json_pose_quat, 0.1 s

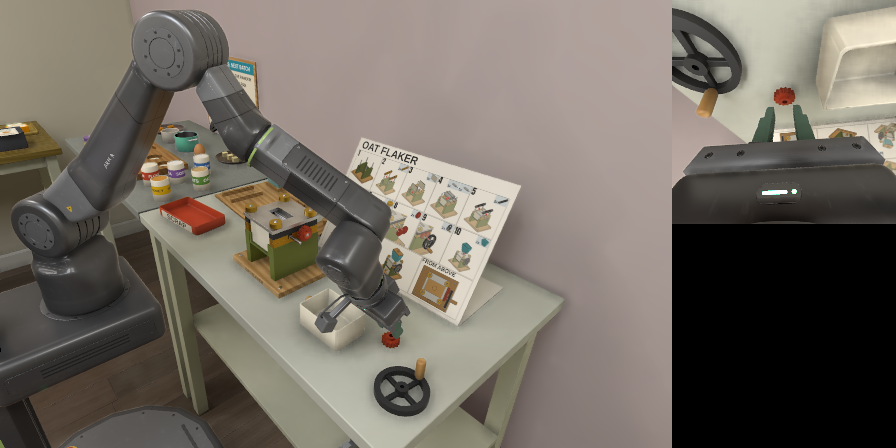R 452 -494 907, 50 -1 -87, 1 100 0, 26. Base. Camera -20 -872 1431, 59 66 -47, 76 -65 2
{"arm": {"position": [0.452, -0.494, 0.907], "rotation": [0.258, 0.007, 0.966, -0.002], "gripper": 0.026}, "base": [0.000, 0.000, 0.000]}

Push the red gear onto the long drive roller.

{"arm": {"position": [0.454, -0.493, 0.904], "rotation": [0.258, 0.007, 0.966, -0.001]}}
